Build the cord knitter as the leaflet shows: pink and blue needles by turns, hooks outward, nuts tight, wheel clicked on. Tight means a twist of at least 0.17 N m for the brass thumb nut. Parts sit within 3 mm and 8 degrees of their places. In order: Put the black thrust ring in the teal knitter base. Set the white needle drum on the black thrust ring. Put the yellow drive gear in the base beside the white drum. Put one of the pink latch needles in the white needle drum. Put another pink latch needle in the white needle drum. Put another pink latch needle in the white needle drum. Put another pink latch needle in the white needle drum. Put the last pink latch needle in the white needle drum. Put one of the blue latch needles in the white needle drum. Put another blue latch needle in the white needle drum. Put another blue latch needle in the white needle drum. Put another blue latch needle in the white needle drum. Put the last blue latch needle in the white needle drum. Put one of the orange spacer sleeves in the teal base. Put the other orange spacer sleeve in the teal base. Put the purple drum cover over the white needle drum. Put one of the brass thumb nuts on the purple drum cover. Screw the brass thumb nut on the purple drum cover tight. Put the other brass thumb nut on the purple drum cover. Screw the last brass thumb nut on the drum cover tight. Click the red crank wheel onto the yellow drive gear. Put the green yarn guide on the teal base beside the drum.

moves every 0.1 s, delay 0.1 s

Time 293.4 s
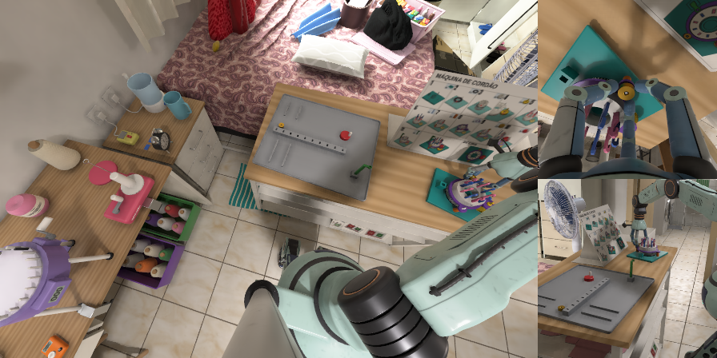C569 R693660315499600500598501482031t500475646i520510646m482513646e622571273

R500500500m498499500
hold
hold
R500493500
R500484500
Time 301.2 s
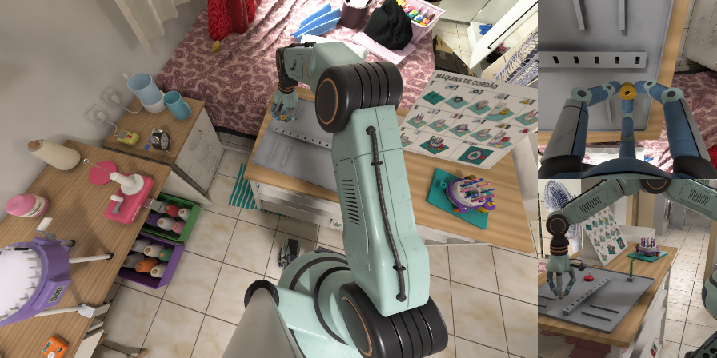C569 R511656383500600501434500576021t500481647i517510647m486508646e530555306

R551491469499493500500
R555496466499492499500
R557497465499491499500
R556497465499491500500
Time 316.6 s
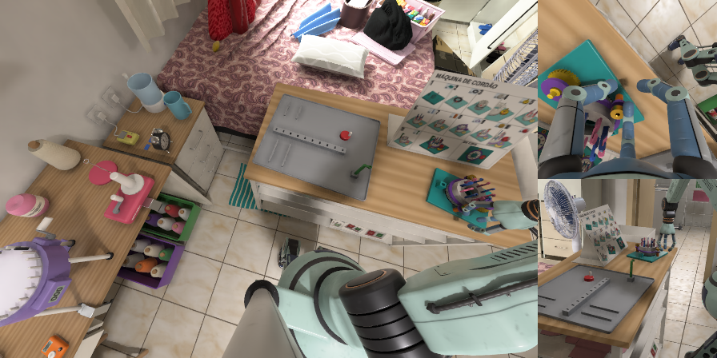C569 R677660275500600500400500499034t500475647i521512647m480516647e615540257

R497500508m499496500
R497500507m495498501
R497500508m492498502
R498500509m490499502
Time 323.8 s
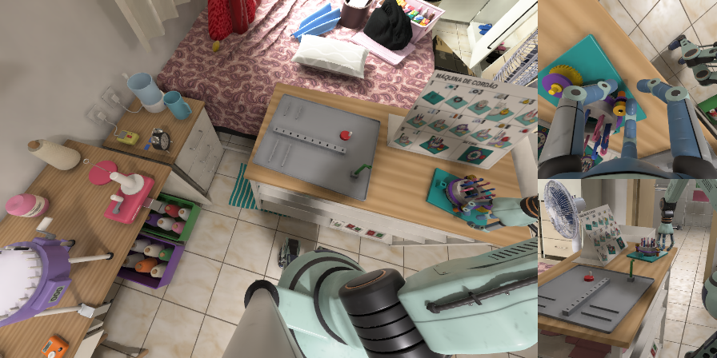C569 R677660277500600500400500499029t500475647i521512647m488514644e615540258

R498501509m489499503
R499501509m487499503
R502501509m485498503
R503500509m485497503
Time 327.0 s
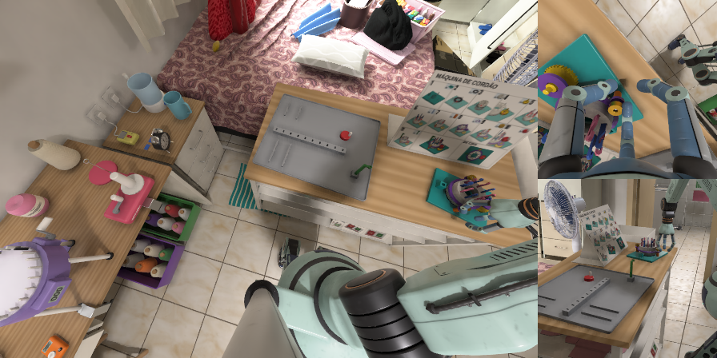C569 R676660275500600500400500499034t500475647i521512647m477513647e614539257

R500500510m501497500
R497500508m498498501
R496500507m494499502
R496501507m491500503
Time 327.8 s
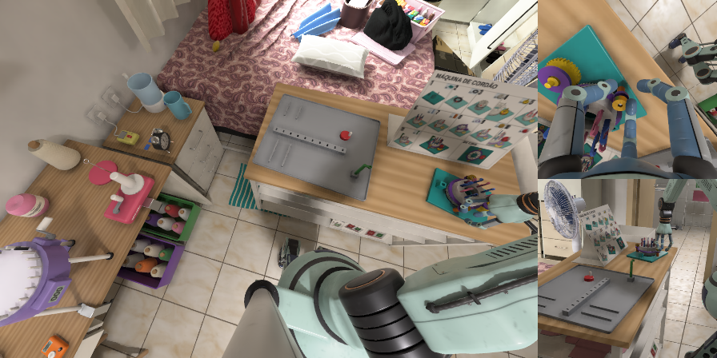C569 R675660280500600500400500499031t500475647i521512647m486515645e614540259

R500500509m488495502
R495501507
R492501495m498493500
R493500482m505498499
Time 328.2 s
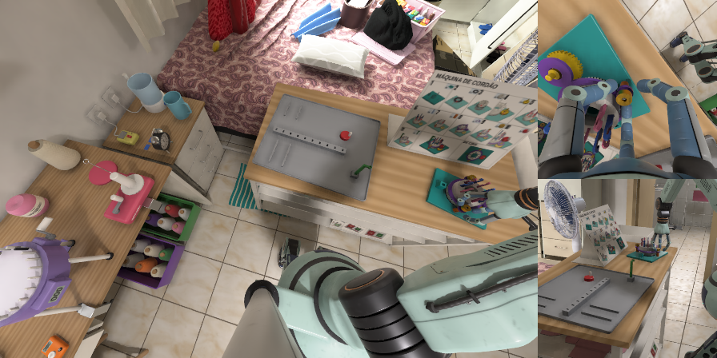C569 R675660283500600500400500499038t500475647i521512647m472513648e613540260

R504499478m507500499
R514500482m507500499
R513501496m506499499
R507500508
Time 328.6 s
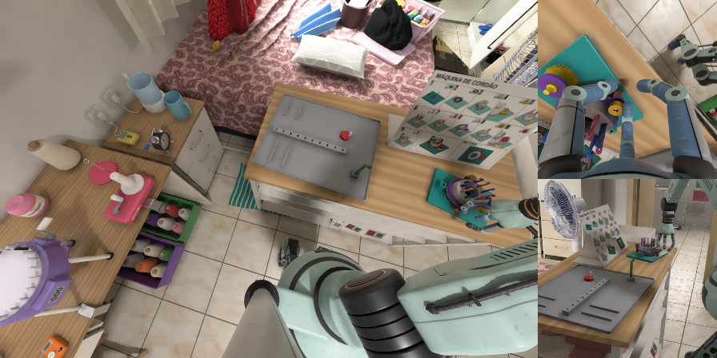C569 R676660275500600500400500499035t500475647i521512647m477514647e614539257

R500500510m501496499
R497500507m497497500
R496500507m494498501
R496500508m491499502
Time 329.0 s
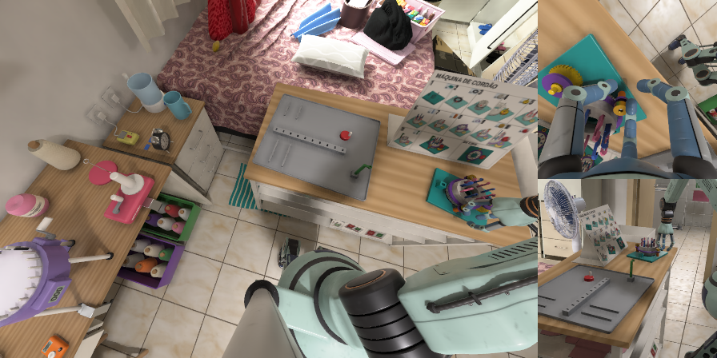C569 R677660277500600500400500499029t500475647i521512647m488514644e615540258

R498500508m489499503
R500500509m487499503
R502501509m487498503
R503501509m486496503
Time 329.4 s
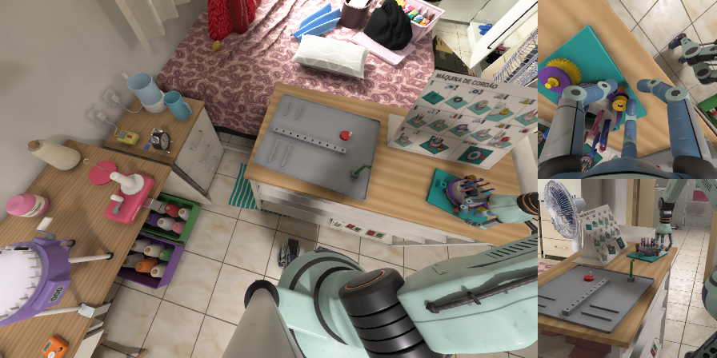C569 R675660280500600500400500499031t500475647i521512647m486516645e614540259

R500500509m488493503
R495500507m492491501
R492500495m496491500
R493500482m505498499
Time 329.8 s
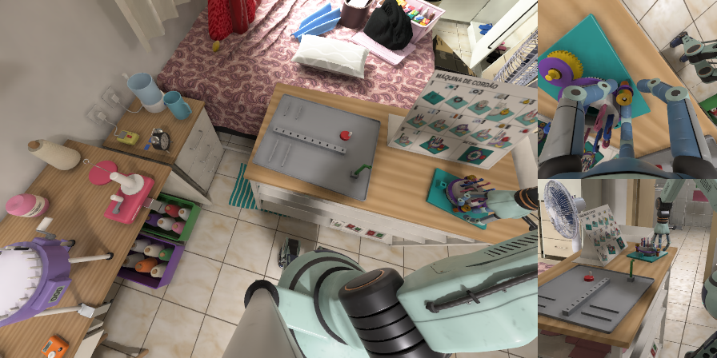C569 R675660283500600500400500499037t500475647i521512647m472512648e613540260

R504500478m507502499
R514500482m510501498
R513501495m508499498
R507500507m505498498
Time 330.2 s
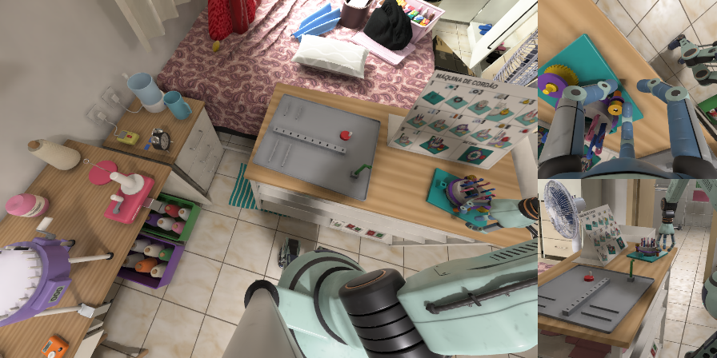C569 R676660275500600500400500499035t500475647i521512647m477514647e614539257

R500500510m501496499
R497500507m498497500
R496500506m494498502
R496500508m491499503
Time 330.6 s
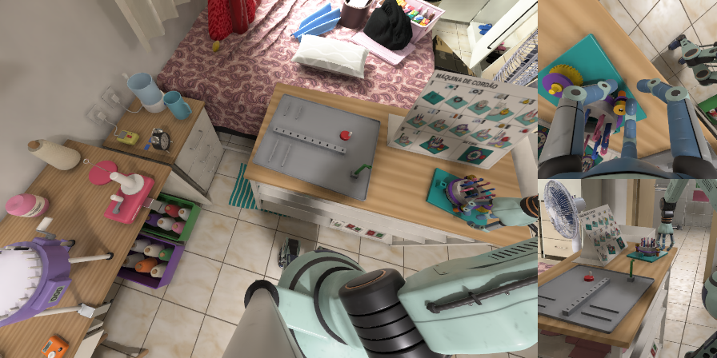C569 R677660277500600500400500499029t500475647i521512647m488513644e615540258

R497501509m489500503
R499501509m487500504
R502501509m485500504
R503501509m486498504
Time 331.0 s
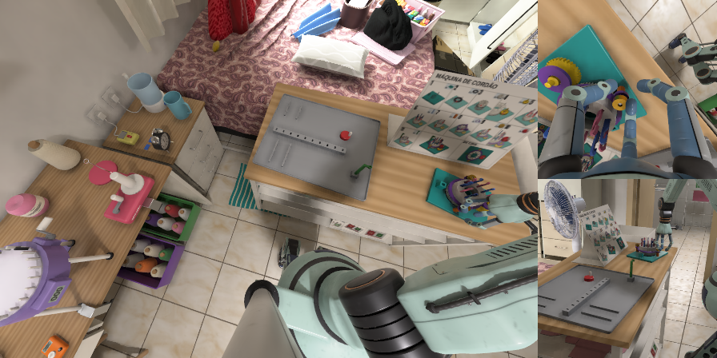C569 R675660280500600500400500499030t500475647i521512647m487515644e614540259

R500500509m487495502
R495501507m491492501
R492501495m497492499
R492500484m505498499
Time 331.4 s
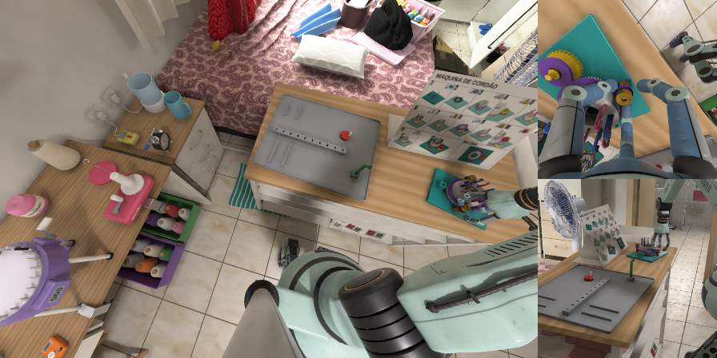C569 R675660283500600500400500499038t500475647i521512647m472513648e613540260

R495499485m507501499
Rm507500499
Rm504501499
hold
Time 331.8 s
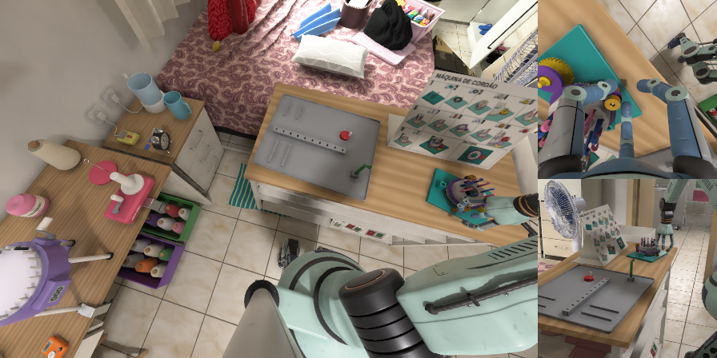C569 R673660278500600500400500499034t500475647i521512647m477512647e612538258

R501500499
R509500492
R516500488
R513501496
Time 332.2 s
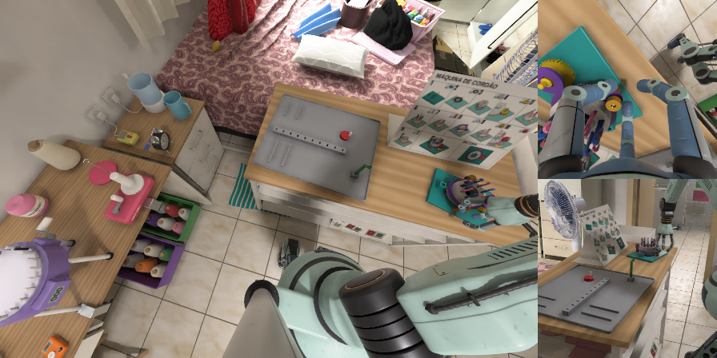C569 R674660277500600500400500499033t500475647i521512647m479512646e613538258

R506500507
R500500510
R497500508m495498501
R496500507m492498503
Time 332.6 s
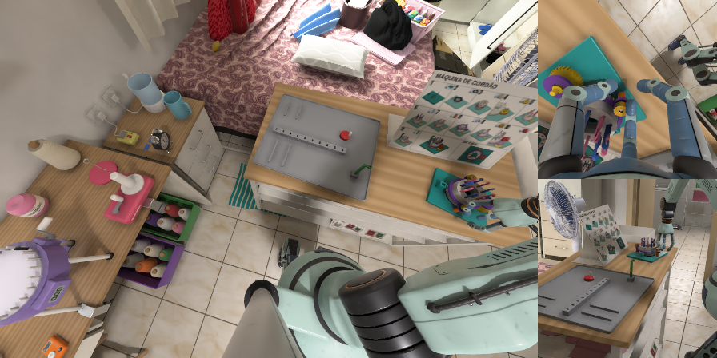C569 R677660277500600500400500499030t500475647i521512647m486515645e615540258

R496500507m489499503
R498501508m488499504
R499501509m487498503
R502501509m486498503
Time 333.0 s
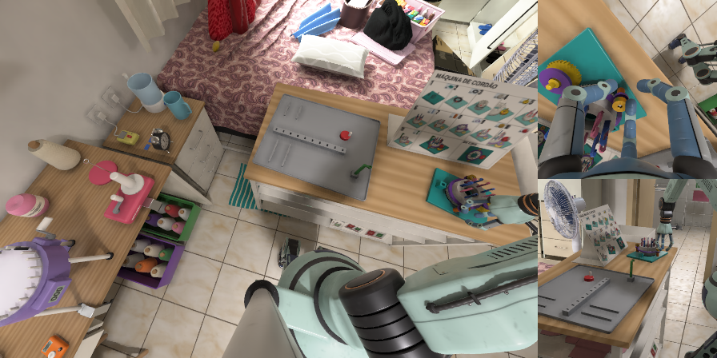C569 R676660279500600500400500499030t500475647i521512647m486515645e614540259

R503500509m485494503
R500500509m488491502
R495501507
R492501495m502496499
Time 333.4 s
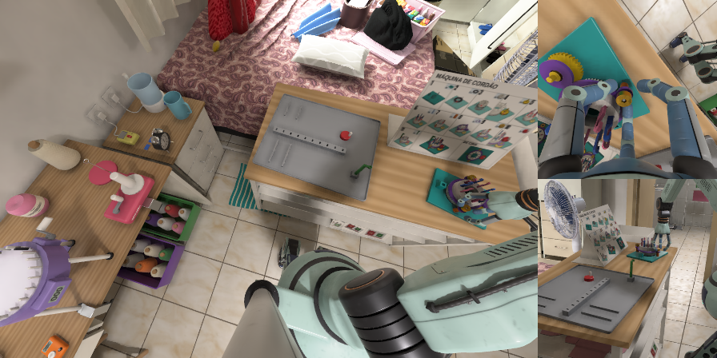C569 R676660282500600500400500499038t500475647i521512647m471513649e614541260

R493500482m506498498
R503500478m508502498
R514500481m508499498
R514500495m508499498
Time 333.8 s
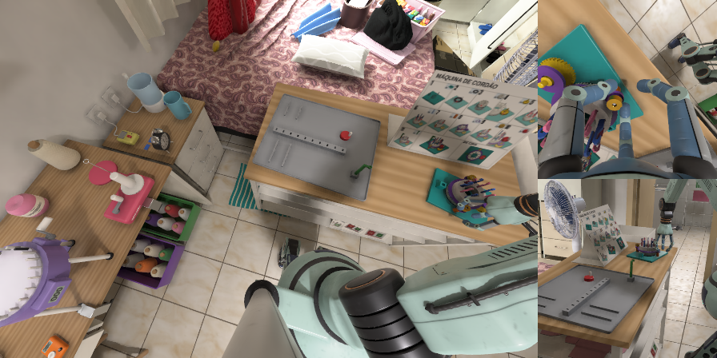C569 R674660277500600500400500499037t500475647i521512647m473513648e613539258

R507500508
R500500510
R496500507
R495501506m493500502
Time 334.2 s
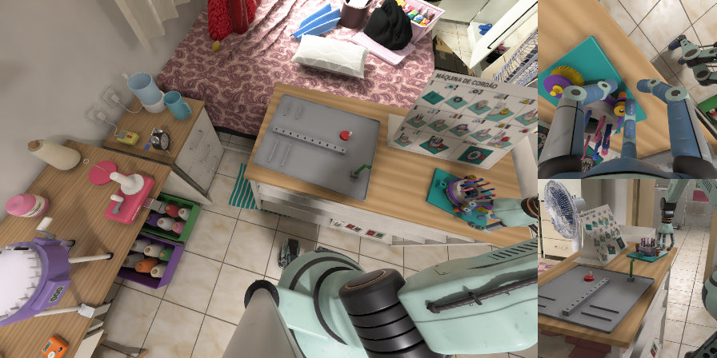C569 R677660277500600500400500499029t500475647i521512647m487513644e615540258

R496501507m490501503
R497501509m488501504
R499501510m486502505
R502501510m484502505
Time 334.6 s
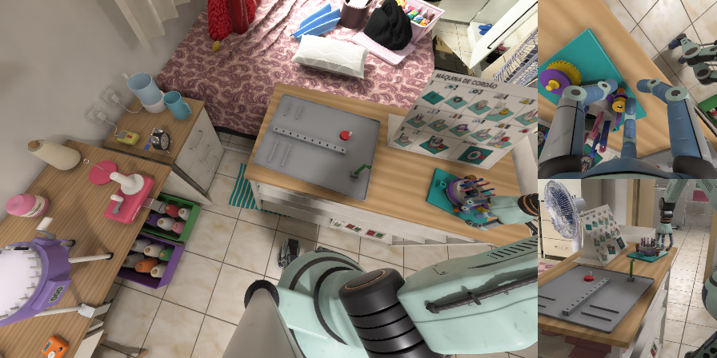C569 R676660279500600500400500499028t500475647i521512647m489512643e614540259

R503501509m481499505
R500501510m480496504
R495501509m483493503
R492501496m494494500
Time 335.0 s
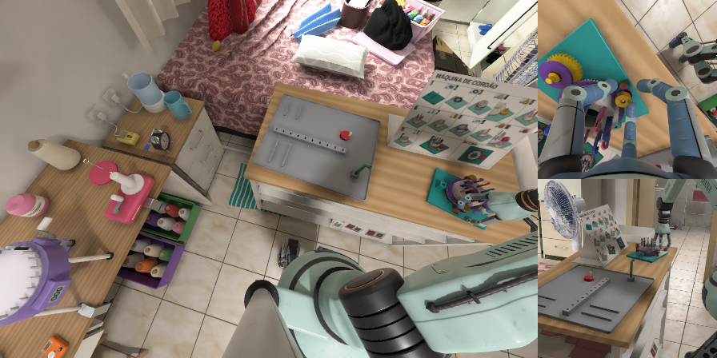C569 R676660282500600500400500499037t500475647i521512647m475517648e614541260

R493500482m506499499
R504500477m508498498
R514500482m509500498
R513500496m507499498
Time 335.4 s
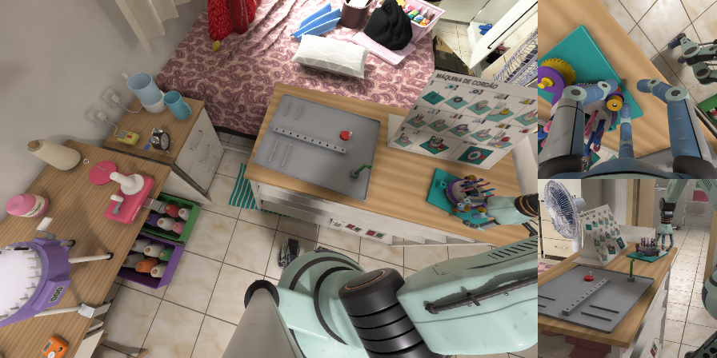C569 R674660277500600500400500499037t500475647i521512647m473513648e613539258

R507500508
R500500510m501496499
R497500507m498497501
R496500506m495498502
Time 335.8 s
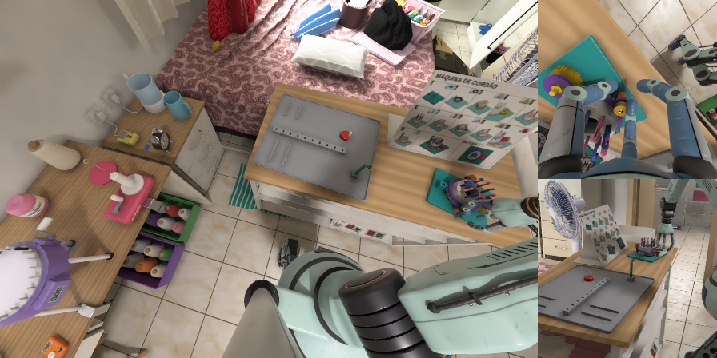C569 R677660277500600500400500499031t500475647i521512647m486515645e615540258

R496500507m492498502
R498500509m490499503
R500501510m488499503
R502501510m484497504
